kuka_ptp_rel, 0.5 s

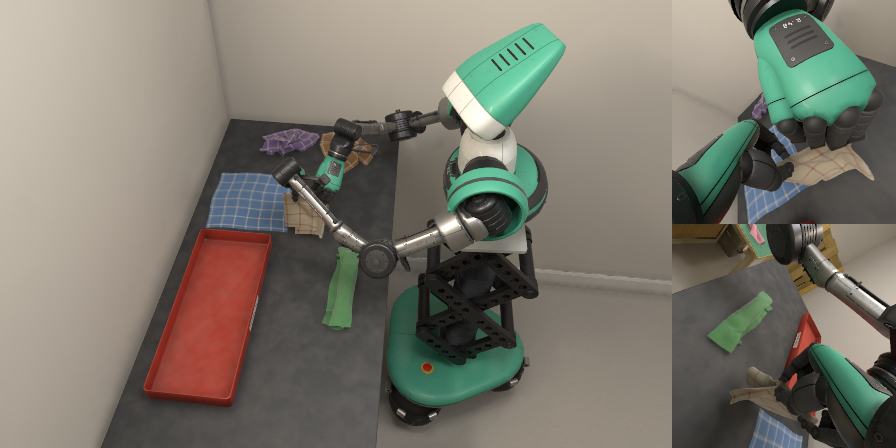R joints 55 20 -46 109 57 -80 -34, 471 47 1005, 37 1 -93, -1 100 0, 0, tips 15 39 123, 16 54 124, 7 45 63, -10 43 56, -22 42 51. L joints 62 17 -35 78 71 -92 -51, 555 43 1006, 10 0 -100, -1 100 0, 0, tips 16 -40 123, 17 -55 124, 6 -45 63, -10 -43 56, -22 -42 51. Torso joints 276. Base. Camera 272 1253 2229, 9 -67 -74, -99 -13 0

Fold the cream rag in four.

R: PTP_REL {A1 0.07, A2 -0.17, A3 -0.12, A4 -0.08, A5 -0.13, A6 -0.02, A7 0.11}
L: PTP_REL {A1 -0.04, A2 0.10, A3 0.08, A4 0.05, A5 0.07, A6 -0.04, A7 -0.06}
